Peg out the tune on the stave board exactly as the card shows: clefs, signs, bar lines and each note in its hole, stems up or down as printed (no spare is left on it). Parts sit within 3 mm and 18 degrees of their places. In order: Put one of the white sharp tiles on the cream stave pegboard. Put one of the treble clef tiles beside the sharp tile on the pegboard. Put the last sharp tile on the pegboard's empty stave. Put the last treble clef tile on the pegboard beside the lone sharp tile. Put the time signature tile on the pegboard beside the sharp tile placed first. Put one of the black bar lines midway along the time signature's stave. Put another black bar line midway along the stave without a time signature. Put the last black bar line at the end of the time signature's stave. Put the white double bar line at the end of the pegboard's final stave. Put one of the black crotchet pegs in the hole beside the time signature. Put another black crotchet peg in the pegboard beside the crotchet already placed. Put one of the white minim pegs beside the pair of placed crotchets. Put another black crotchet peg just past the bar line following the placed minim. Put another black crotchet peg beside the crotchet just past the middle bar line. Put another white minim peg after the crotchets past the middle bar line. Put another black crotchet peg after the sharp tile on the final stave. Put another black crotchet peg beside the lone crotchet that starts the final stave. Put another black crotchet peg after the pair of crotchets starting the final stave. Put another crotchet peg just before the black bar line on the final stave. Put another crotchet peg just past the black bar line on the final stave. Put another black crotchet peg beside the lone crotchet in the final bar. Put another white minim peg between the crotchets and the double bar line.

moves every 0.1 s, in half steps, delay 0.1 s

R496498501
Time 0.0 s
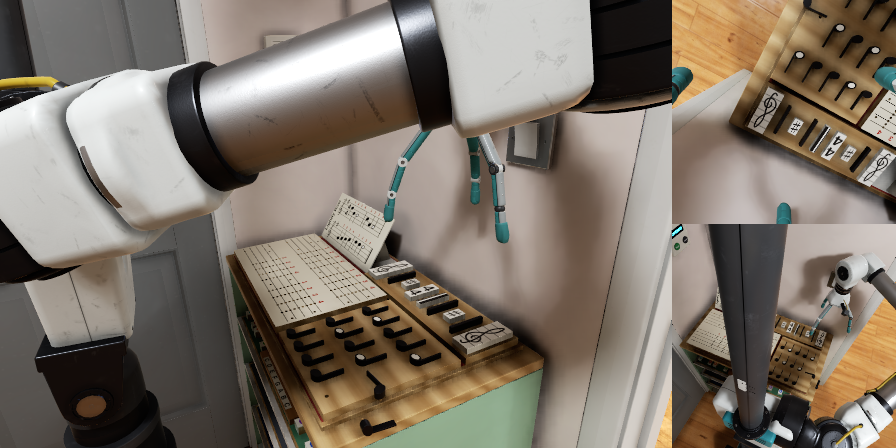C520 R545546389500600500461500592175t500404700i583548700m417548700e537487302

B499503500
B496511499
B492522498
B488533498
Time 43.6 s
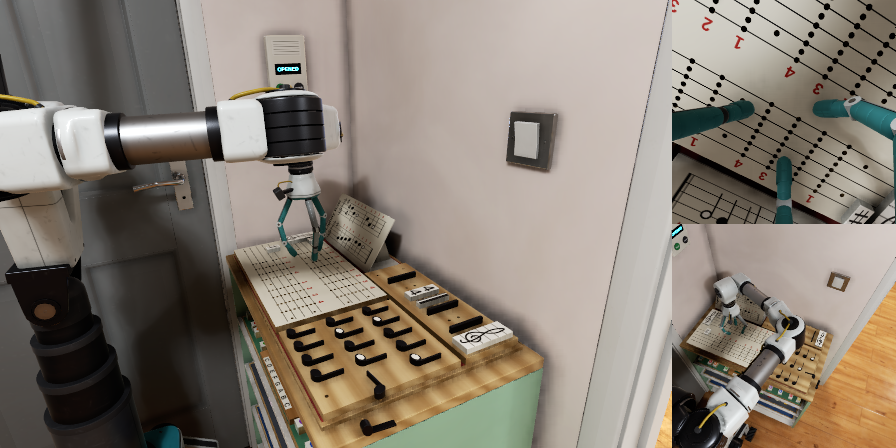C520 R483598476502600496460504592061t500463699i532518699m468519700e485511390

R597496401500498500500
R597496401
R597496401503500501500
R597496401
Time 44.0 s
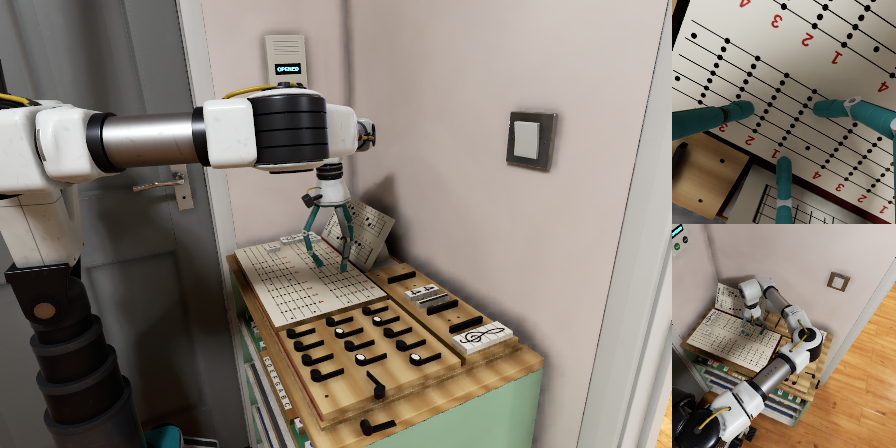C520 R501597459502600497459504591061t500463699i532518699m468519700e486510374

R597498401
R597498401
R597498401
R597496401500498500500
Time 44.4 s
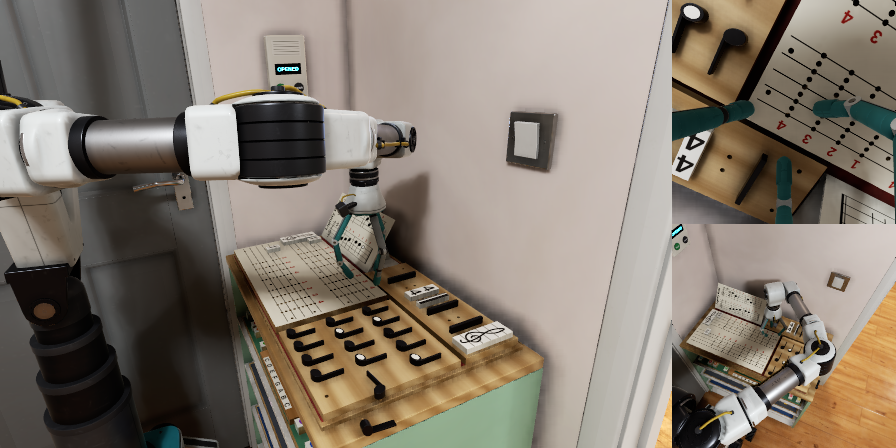C520 R518597442501600498460502592061t500463699i532518699m468519700e485511361

R597496401
R597496401
R597498401502500499500
R599498400
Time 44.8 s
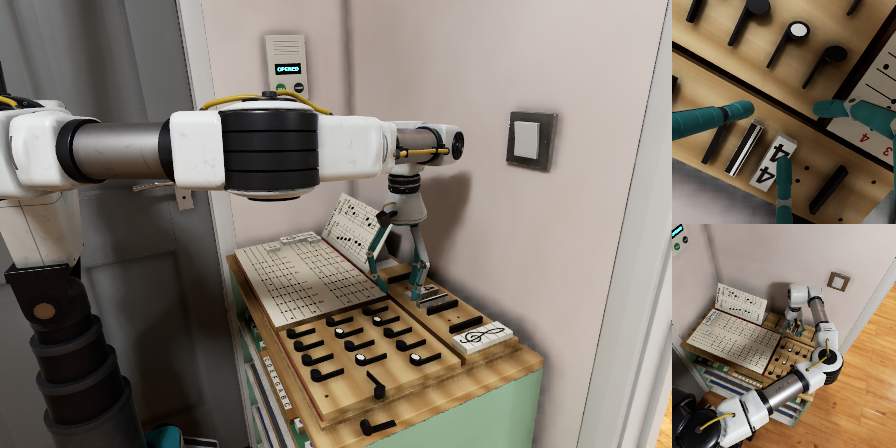C520 R535597425500600498459502591061t500463699i532518699m468519700e483512353

R597500401
R591502407
R581504415
R562504434
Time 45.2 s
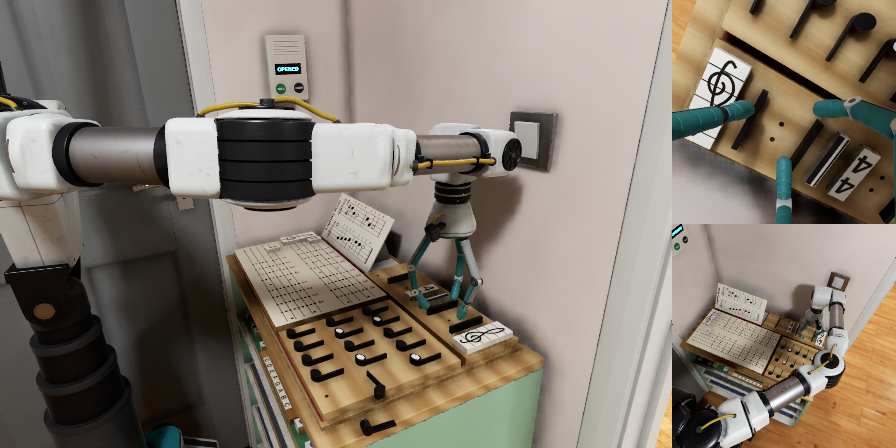C520 R552598408500600500459500591061t500463699i532518699m468519700e483514352

R544504455
R523504475
hold
hold
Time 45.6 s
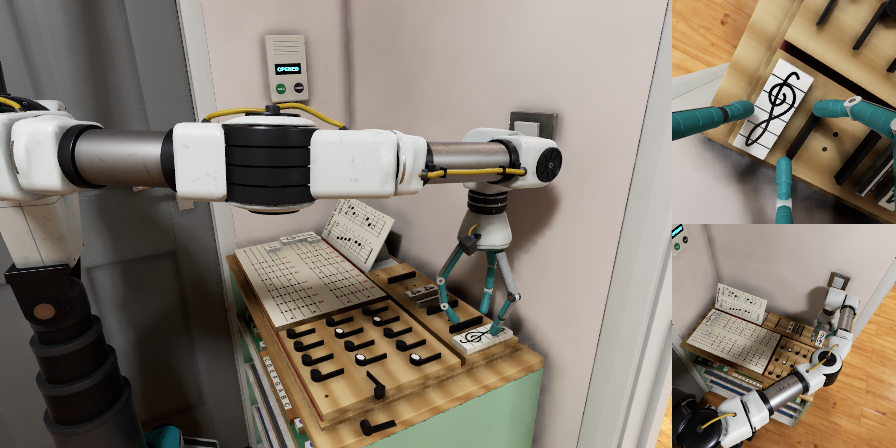C520 R561599398500600499459500591061t500463699i532518699m468519700e484516354

hold
R496498501500500500500
hold
hold
hold
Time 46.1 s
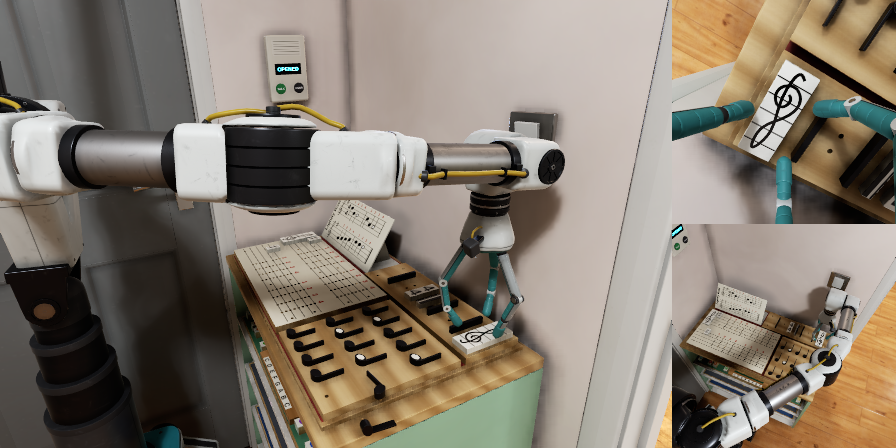C520 R562600398500600499459501591061t500463699i532518699m468519700e484516354

hold
R496496501
R497494503
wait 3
R496504499
R495512498
